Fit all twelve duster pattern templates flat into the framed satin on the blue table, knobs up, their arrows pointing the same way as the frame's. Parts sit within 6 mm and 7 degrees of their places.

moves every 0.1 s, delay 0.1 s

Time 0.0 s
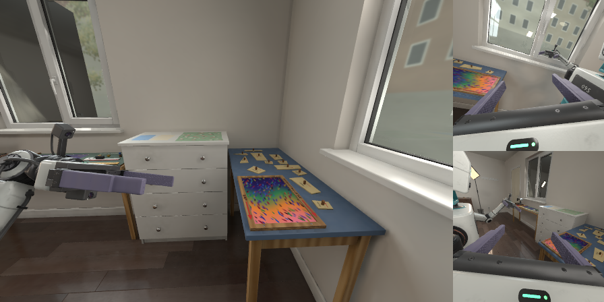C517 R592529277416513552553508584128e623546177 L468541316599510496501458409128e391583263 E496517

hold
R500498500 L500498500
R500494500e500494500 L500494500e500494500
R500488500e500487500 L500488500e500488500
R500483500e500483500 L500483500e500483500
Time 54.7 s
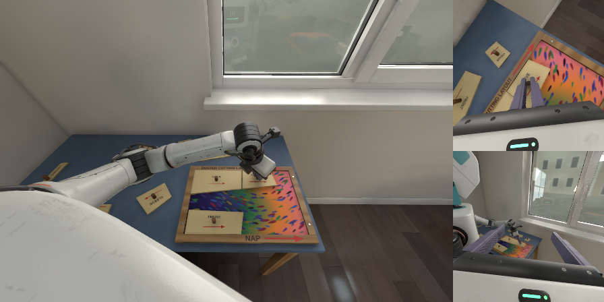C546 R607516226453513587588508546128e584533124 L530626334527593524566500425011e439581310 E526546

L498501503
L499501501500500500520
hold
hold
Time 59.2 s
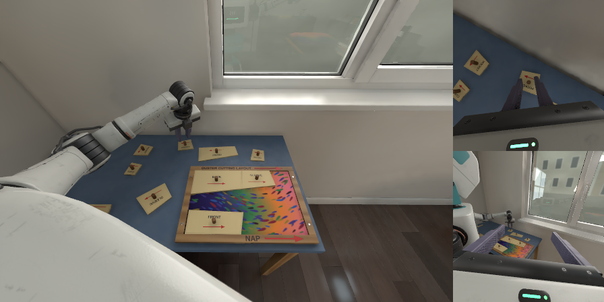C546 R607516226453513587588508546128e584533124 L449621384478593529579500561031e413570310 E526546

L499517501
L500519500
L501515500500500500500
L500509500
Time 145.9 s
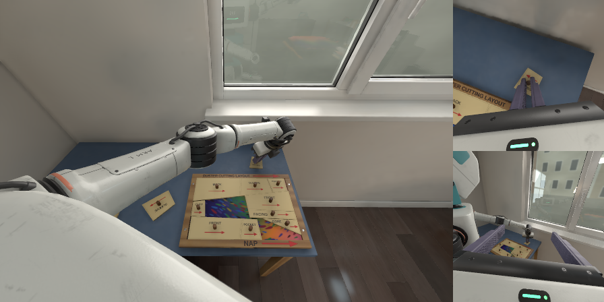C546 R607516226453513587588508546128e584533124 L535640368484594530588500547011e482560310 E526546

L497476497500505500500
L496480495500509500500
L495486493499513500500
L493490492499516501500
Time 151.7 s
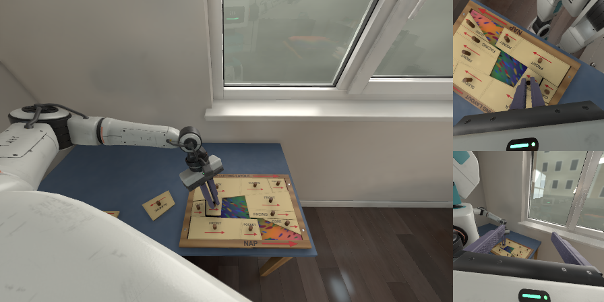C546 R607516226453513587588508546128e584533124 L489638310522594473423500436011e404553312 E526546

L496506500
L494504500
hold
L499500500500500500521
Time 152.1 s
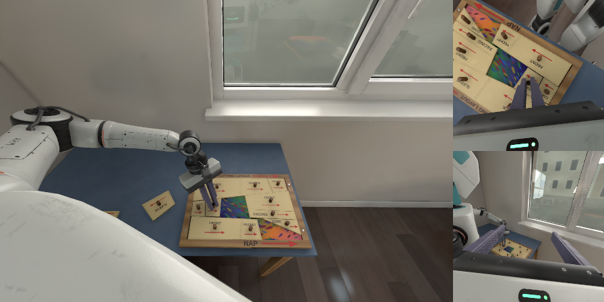C546 R607516226453513587588508546128e584533124 L487641310522594473423500436011e403553311 E526546

hold
hold
hold
hold
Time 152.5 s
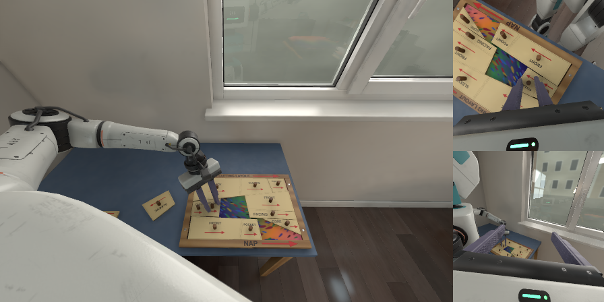C546 R607516226453513587588508546128e584533124 L487641310522594473423500436032e403553311 E526546

hold
L500491500
L498481500
L493473501500496500500
L486471501501492500500
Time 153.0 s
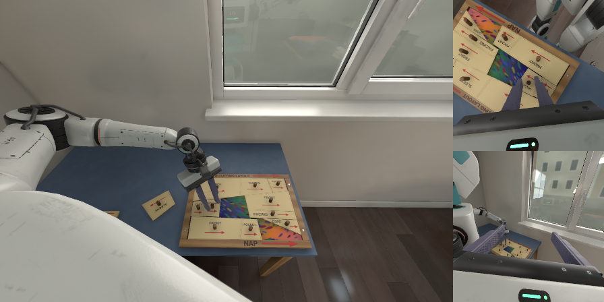C546 R607516226453513587588508546128e584533124 L486635310522594474424500436032e400550310 E526546

L475478502501488501500
L466488503500485501500
L458495504500483501500
L453499503500483501500
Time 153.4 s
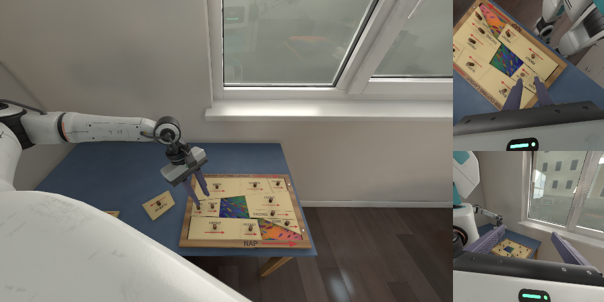C546 R607516226453513587588508546128e584533124 L474627311526594480438500422032e386544298 E526546

L452500503500482501500
L453502504500482501500
L453505504500482501500
L455508504500483502500
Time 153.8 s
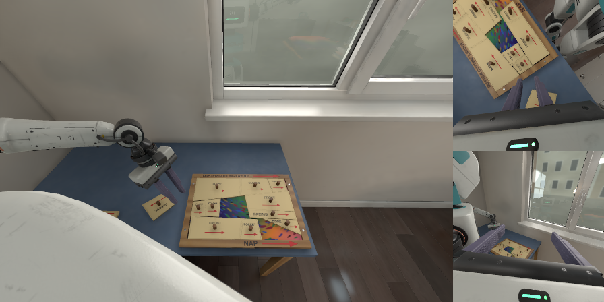C546 R607516226453513587588508546128e584533124 L456627313529595487459500409032e376538285 E526546

L462512503500485502500e488491473
L471515502500488501500
L482513502501493501500
L490510501500497501500
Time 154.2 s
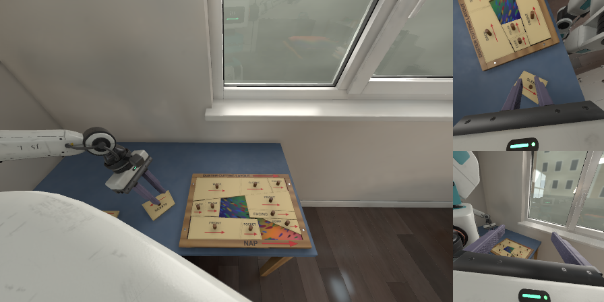C546 R607516226453513587588508546128e584532124 L438632314530595494482500402032e370533271 E526546

L496506501
L499504500
L499502500
hold
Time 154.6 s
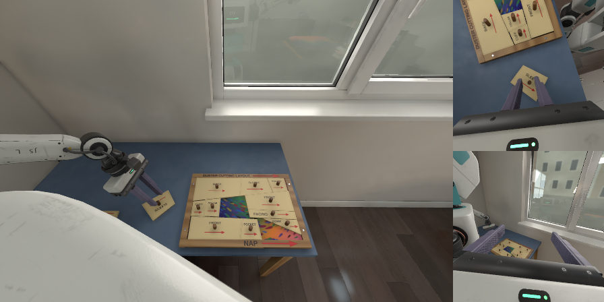C546 R607516226453513587588508546128e584532124 L436635314530595495483500401032e370533272 E526546

hold
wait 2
L500508500
L500517500
L500518500
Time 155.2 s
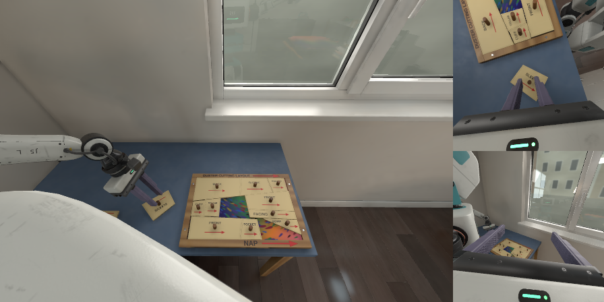C546 R607516226453513587588508546128e584532124 L436637314529595495483500401032e371534274 E526546

L500515500
L500509499
hold
hold
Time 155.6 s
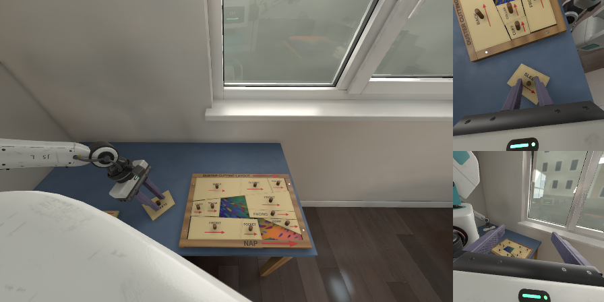C546 R607516226453513587588508546128e584532124 L436643314529595495483500401032e371535276 E526546

L500500501500499500468
hold
hold
hold
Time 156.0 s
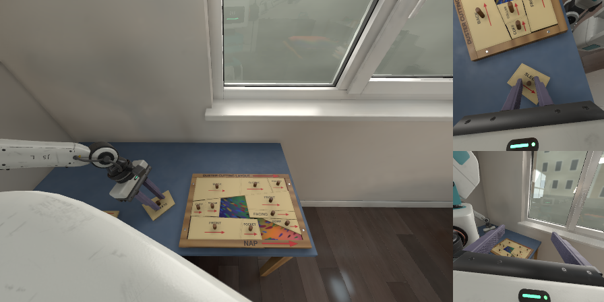C546 R607516226453513587588508546128e584532124 L436643314530595495484500401032e371535276 E526546

hold
hold
hold
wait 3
L500490500
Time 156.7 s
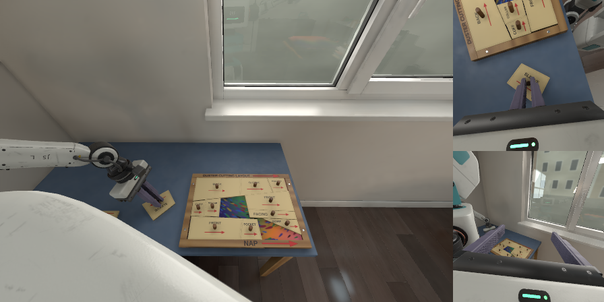C546 R607516226453513587588508546128e584532124 L436643314530595495484500401011e371535276 E526546

L501480500
L504475500500498500500
L506475501500495500500
L509479503500490500500
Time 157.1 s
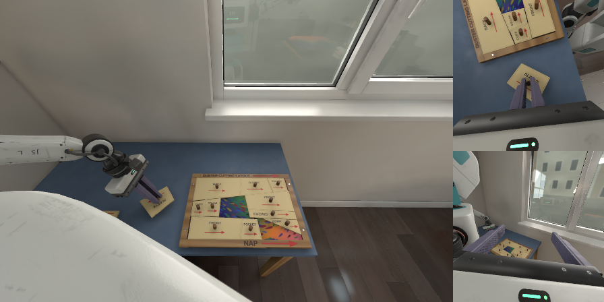C546 R607516226453513587588508546128e584532124 L438633314529595496488500401011e370532271 E526546

L512485504500486499500
L515490504500483499500
L517493505500482500500
L518496506500481500500
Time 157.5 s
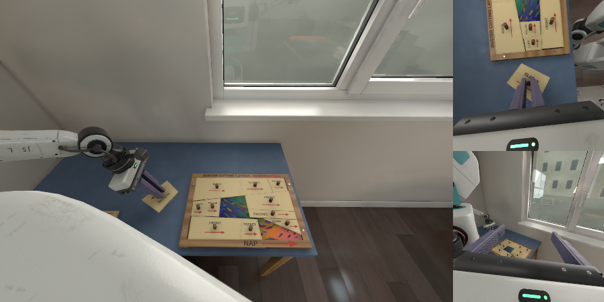C546 R607516226453513587588508546128e584532124 L444627316530595504512500401011e370532272 E526546

L518498506500481500500
L519499504500481500500
L519499504500481500500
L519499504500481499500
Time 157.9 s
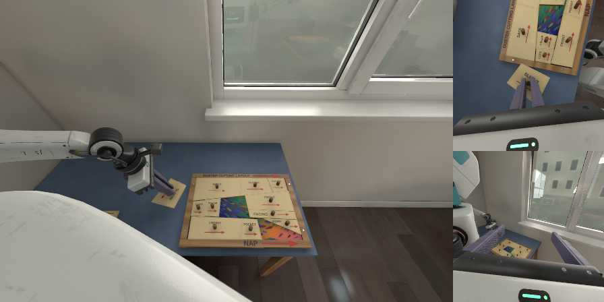C546 R607516226453513587588508546128e584532124 L452627319527595512540500408011e372535277 E526546

L519499504500481499500
L519499504500481500500
L519499503500481500500
L519499502500481500500
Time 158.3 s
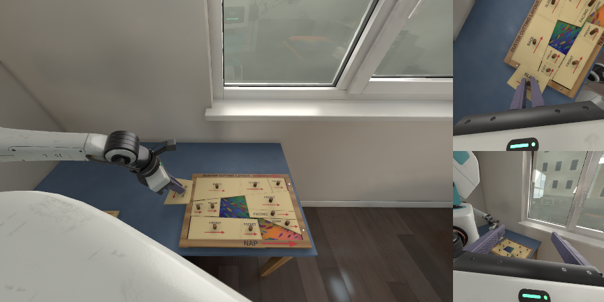C546 R607516226453514587588508546128e584532124 L461626320523595519565500424011e376539286 E526546

L518499502500481500500e517510525
L518500501500481500500e521508527
L519500501500481500500e523510527
L519500500500481500500
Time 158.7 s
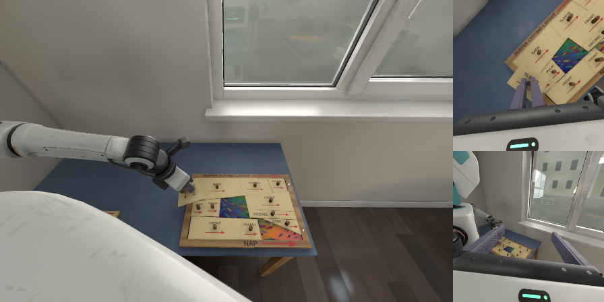C546 R607516226453513587588508546128e584533124 L469627321516595525584500445011e385544298 E526546

L519500500500481500500
L519500499500481500500
L518501498500481500500
L518501498500481500500
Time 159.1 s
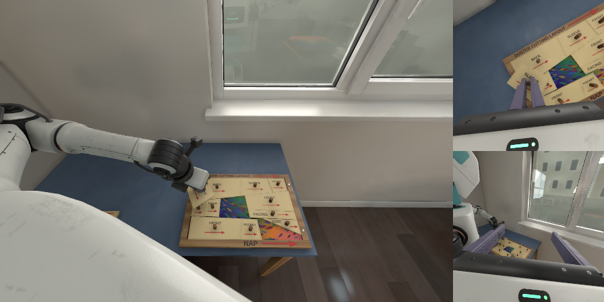C546 R607516226453514587588508546128e584533124 L477627320508595529596500471011e398550308 E526546

L519501497500481500500
L519501496500481500500
L518501496500481499500
L518501495500481499500e533509512
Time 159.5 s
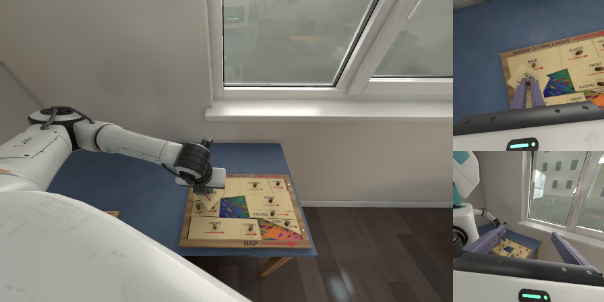C546 R607516226453514587588508546128e584533124 L484627319501595530600500497011e409555314 E526546

L518502494500481500500
L518502494500481500500
L517502494500481500500
L517502494501482500500
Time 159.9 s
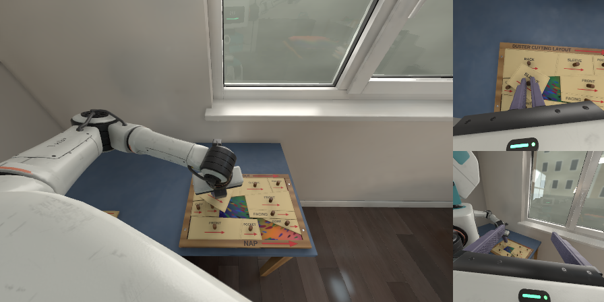C546 R607516226453514587588508546128e584532124 L493628317491595529596500529011e427561319 E526546

L517503493500482500500
L517503492500481500500e530506501
L517504493500482500500e529498503
L515505495500484500500e524498502
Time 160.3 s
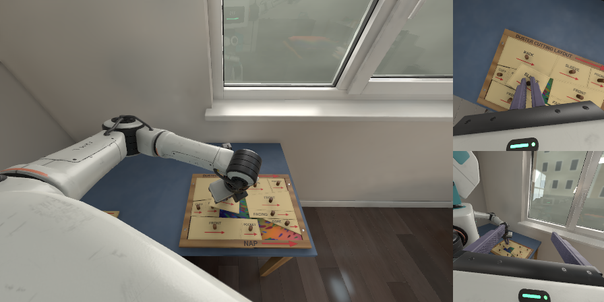C546 R607516226453514587588508546128e584533124 L500629314484595526585500552011e438564319 E526546

L513505496500487499500
L511505497500492499500
L509505498500496500500
L506504499500498500500
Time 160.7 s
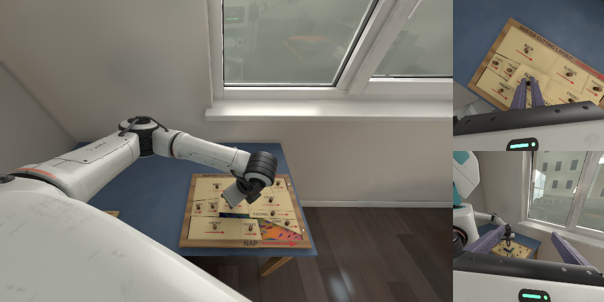C546 R607516226453514587588508546128e584533124 L506632312480595523575500566011e448565319 E526546

L503502499
L501501500
hold
hold
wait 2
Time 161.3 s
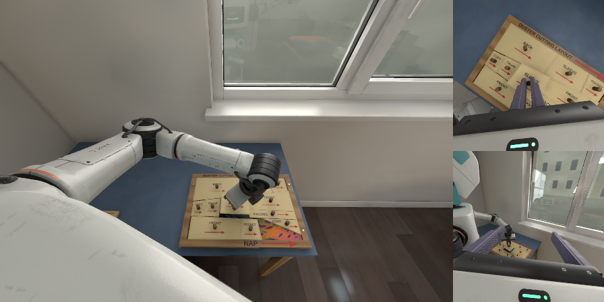C546 R607516226453513587588508546128e584533124 L507632312480595522575500567011e448565319 E526546

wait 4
L499505499
L498511499
L498513500
L499511500
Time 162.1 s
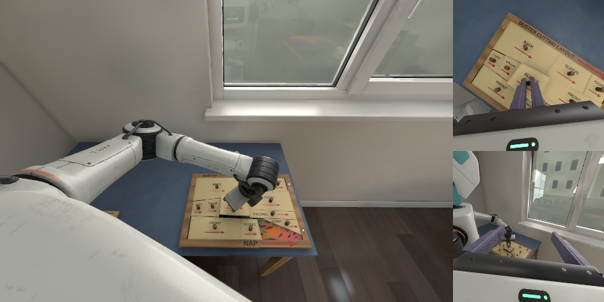C546 R607516226453513587588508546128e584533124 L506636312480595522575500567011e448566319 E526546

L500509499
L500507500
L500505500
L500505500
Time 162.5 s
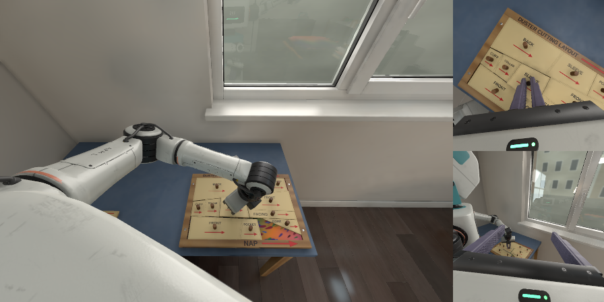C546 R607516226453513587588508546128e584533124 L506639312480595522575500567011e448568318 E526546

L500504500
L500502500
hold
hold
L500500500500499500500
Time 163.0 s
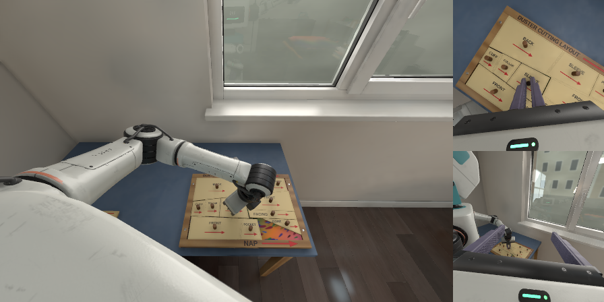C546 R607516226453513587588508546128e584533124 L506641312480595522575500567011e448569318 E526546

hold
hold
L501500499500500500520
hold
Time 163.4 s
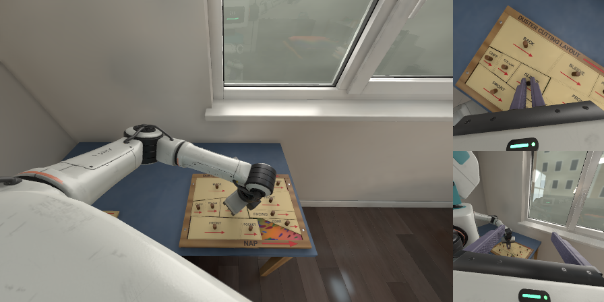C546 R607516226453513587588508546128e584533124 L506641312480595522574500567011e448569317 E526546

L500500500
hold
hold
hold
L500491500
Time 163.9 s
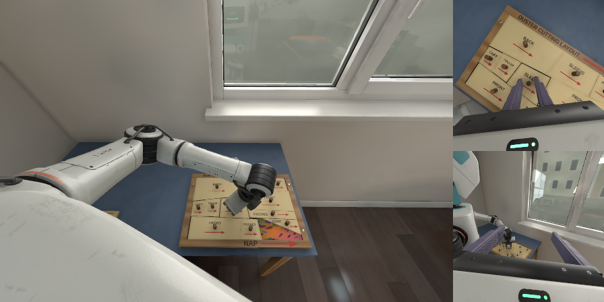C546 R607516226453513587588508546128e584533124 L506641312480595522574500567031e448569317 E526546

L498481500
L491473501500497500500
L482471502500494500500
L469478503500491501500
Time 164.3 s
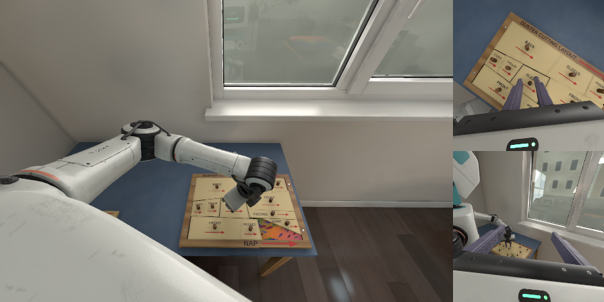C546 R607516226453513587588508546128e584533124 L504633312480595522573500568031e446566319 E526546

L458487505500489501500
L450494505500487501500
L446497503500486501500
L445498502500486500500
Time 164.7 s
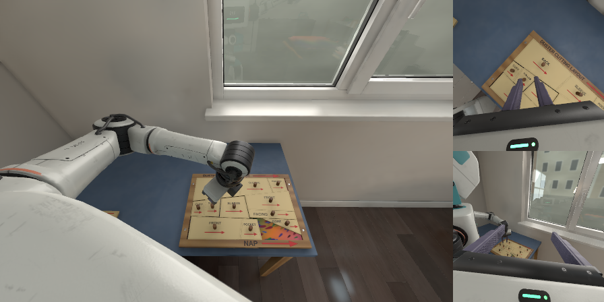C546 R607516226453513587588508546128e584533124 L484626314475595518559500581031e424562318 E526546

L445499502500486501500e447485486
L445499500500485501500
L445499499500485501500
L445500498500486501500
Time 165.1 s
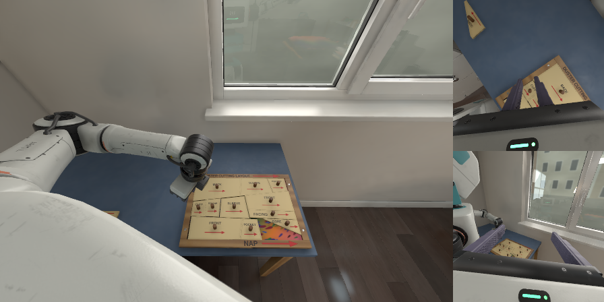C546 R607516226453513587588508546128e584533124 L460626314472595512539500592031e401555309 E526546

L445500497500486501500
L445500495500486501500
L446501493500486501500
L446502492500486500500
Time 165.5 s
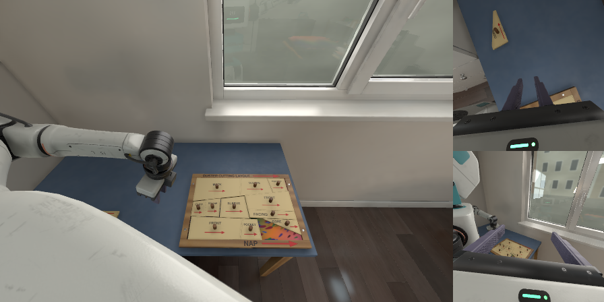C546 R607516226453513587588508546128e584533124 L435626312469595506519500598031e382545293 E526546

L446502491500486500500
L446502489500486501500
L446503488500486501500
L447504487500486500500e488473460
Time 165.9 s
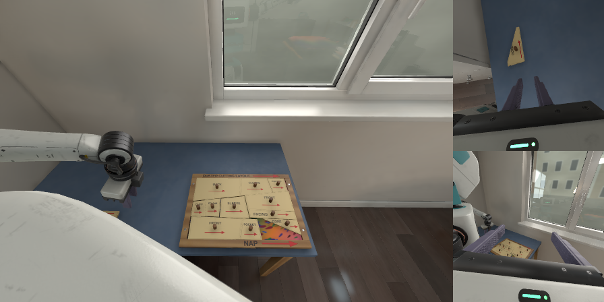C546 R607516226453513587588508546128e584533124 L411627307469595499497500600031e371530274 E526546

L450506487500486500500e493479466
L458510489500488501500e496486477
L467514491500491501500
L479513496500495500500
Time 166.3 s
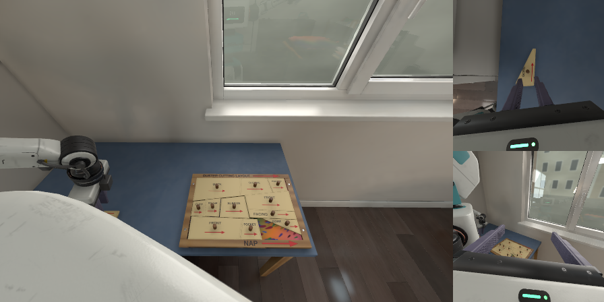C546 R607516226453513587588508546128e584533124 L391631302469595493478500597031e369523263 E526546

L489509498500498500500
L495506499
L498503500
hold
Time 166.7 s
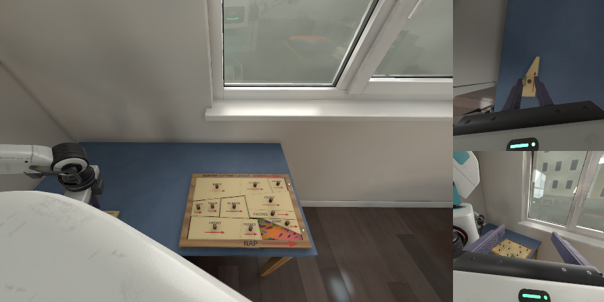C546 R607516226453513587588508546128e584533124 L386634301469595492475500597031e369523263 E526546

L500501500
hold
L500500500
hold
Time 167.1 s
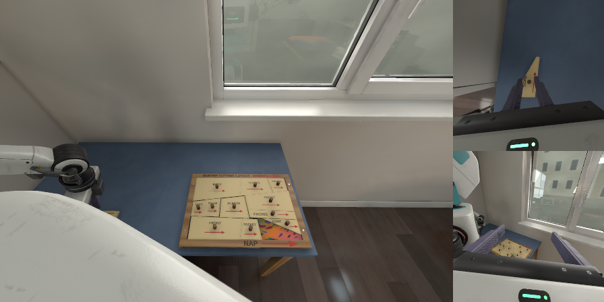C546 R607516226453513587588508546128e584533124 L386635301469595492475500597031e369523263 E526546

hold
L500508501
L499516501
L499519500
L500515500
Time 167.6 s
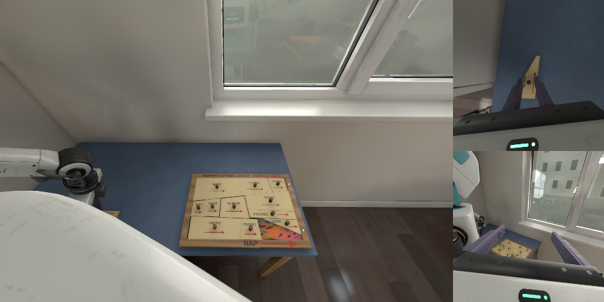C546 R607516226453513587588508546128e584533124 L386639301469595492475500597031e369524265 E526546

L500509500
hold
hold
L501499500500500500468
hold
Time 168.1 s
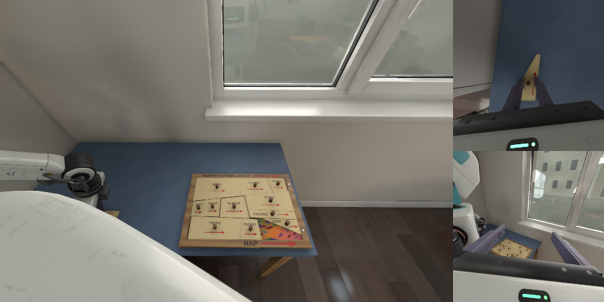C546 R607516226453513587588508546128e584533124 L386643301469595492475500597031e370526268 E526546

hold
hold
hold
hold
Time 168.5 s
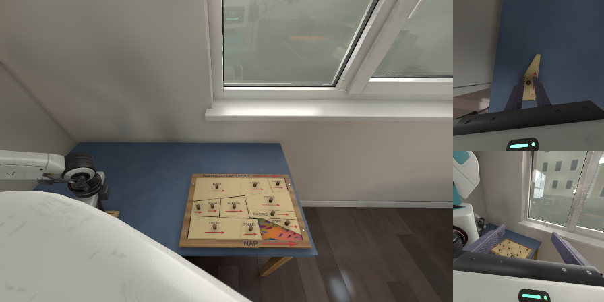C546 R607516226453513587588508546128e584533124 L386642301469595492475500597012e370526268 E526546

hold
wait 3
L500491500
L501481500
L504474502500502500500
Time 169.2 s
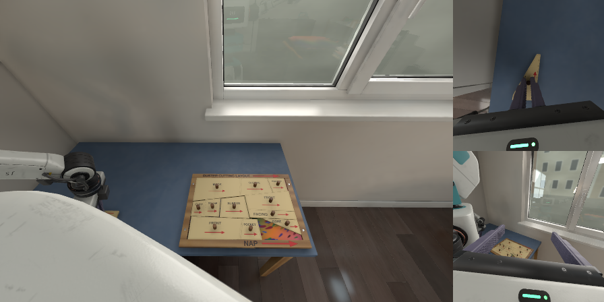C546 R607516226453514587588508546128e584532124 L386640301469595492475500597011e369524265 E526546

L509472504500505500500
L515476506499510500500
L521484508499514500500
L526492510500516500500
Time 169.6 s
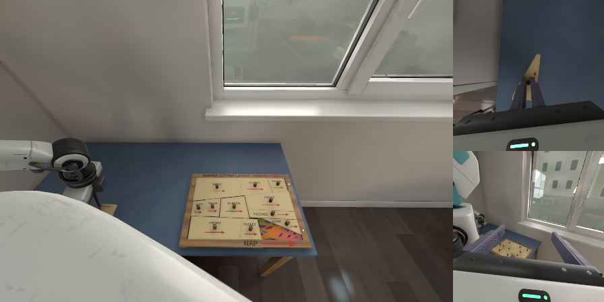C546 R607516226453513587588508546128e584533124 L391629304469595495486500599011e369522263 E526546

L529496511500518500500
L531498511500519500500
L532499511500519500500
L532499510500518500500
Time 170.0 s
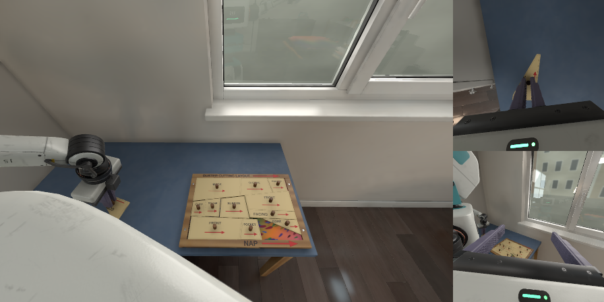C546 R607516226453513587588508546128e584533124 L404627308468595504513500599011e370528271 E526546

L532499510500518500500
L532499509500519500500
L532499509500519499500
L532500508500518499500
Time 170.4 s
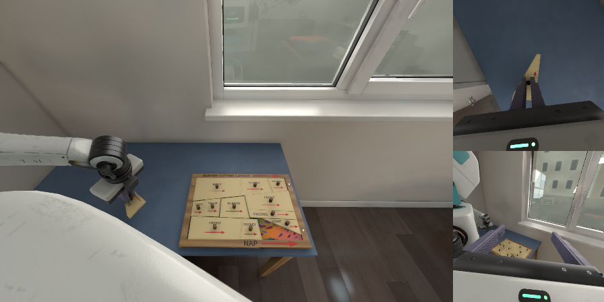C546 R607516226453514587588508546128e584533124 L419626313471595513541500591011e374535281 E526546

L532500507500518500500
L533499506501518500500
L533499506500518500500
L533499505500519500500
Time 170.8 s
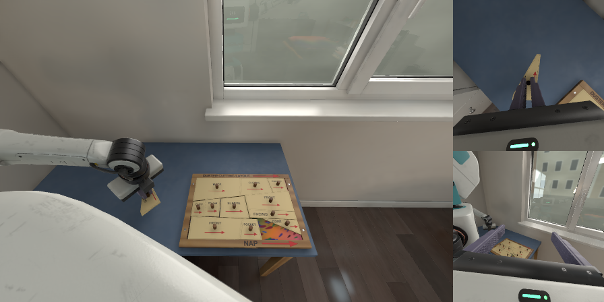C546 R607516226453514587588508546128e584533124 L433626316475595521565500576011e379543290 E526546

L533500504500519499500
L533500503500519499500e518512518
L533500502500518500500e520511520
L533500502500518500500
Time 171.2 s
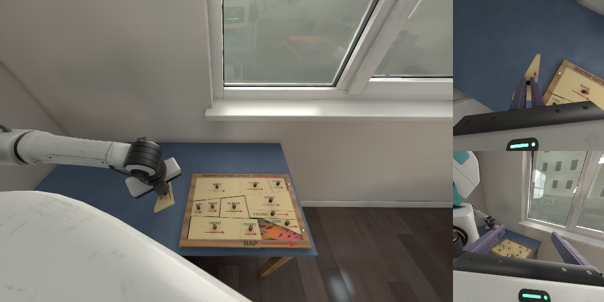C546 R607516226453514587588508546128e584532124 L448626317483595527584500554011e387549298 E526546

L534500500500518499500
L533500499500519499500
L533500499500519500500
L533500498500518500500
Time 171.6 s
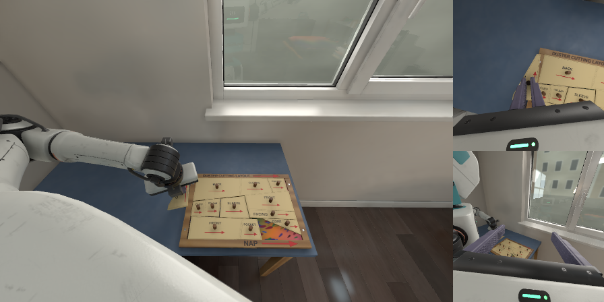C546 R607516226453514587588508546128e584533124 L463626318491595531596500528011e396555305 E526546

L533500497500518500500
L533501496500519500500
L534501495500519499500
L534500494500518499500
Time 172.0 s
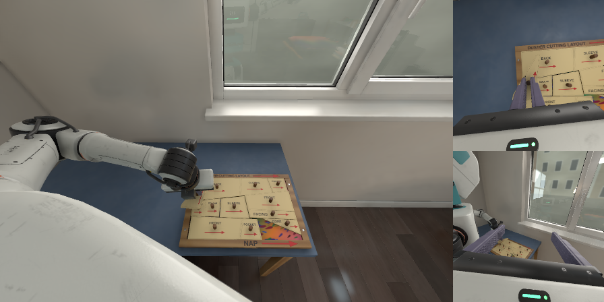C546 R607516226453514587588508546128e584533124 L477626316499595532600501500011e405559311 E526546

L533500493500518500500e523503512
L532501492500519500500
L532501492500519499500
L532501491500518499500
